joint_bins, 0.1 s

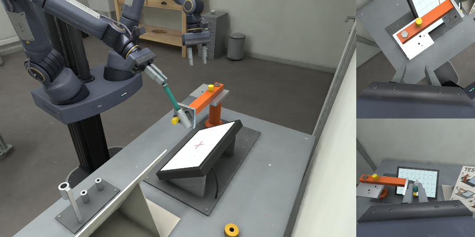R joints -18 22 17 119 -107 36 98, 517 -33 325, 82 14 -56, 23 -97 10, 11. L joints 3 11 -2 105 -9 48 -38, 462 259 281, 27 -18 -95, -57 -82 0, 50. Torso joints 530. Base. Camera 1041 -589 690, -52 64 -57, 78 63 -1

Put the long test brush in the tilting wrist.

131 137 127 125 115 129 138 0 128 128 128 128 128 128 128 116 128 128 128 128
